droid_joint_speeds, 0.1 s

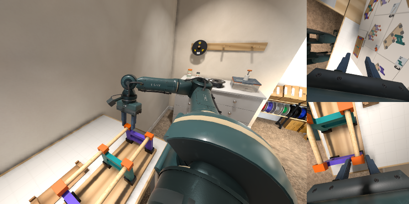R joints 99 82 -92 115 -75 90 -58, 370 -345 124, -1 22 -98, 100 2 -1, 45. L joints 134 73 -107 125 -65 104 -22, 319 300 227, 0 0 -100, 97 26 0, 45. Torso joints 309. Base. Head -60 29. Camera 75 -79 464, 44 -75 -49, -86 -50 0

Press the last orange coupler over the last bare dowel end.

[0.56, -0.12, -0.04, -0.14, 0.29, 0.42, 0.10, 0.59, -0.02, 0.01, -0.02, 0.02, -0.03, -0.02, 0.00, 0.59, 0.011, 0.000, 0.000, 0.00, 0.00, 0.00]
